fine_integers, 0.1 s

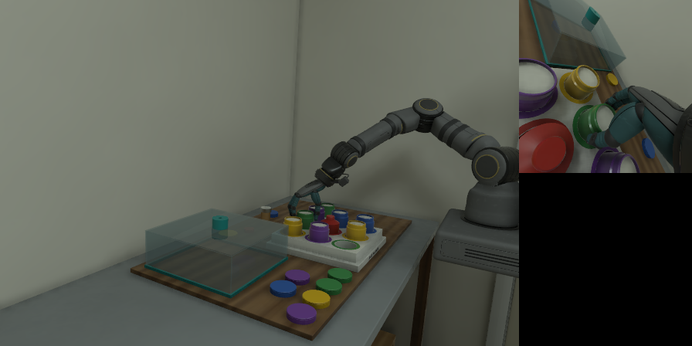R 531 207 86, 0 0 -100, 87 50 -1, 47, tips 13 8 104, 18 67 105, 3 68 105. Base. Camera 61 1247 420, 51 -84 -18, -85 -53 4
53124,20683,8604,-15770,-27150,106,4700,1251,821,10435,1769,6746,10538,344,6816,10532,0,0,0

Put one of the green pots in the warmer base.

53089,20637,8159,-15770,-27144,98,3401,1251,721,10435,1769,6846,10538,344,6916,10532,-17,1,-2
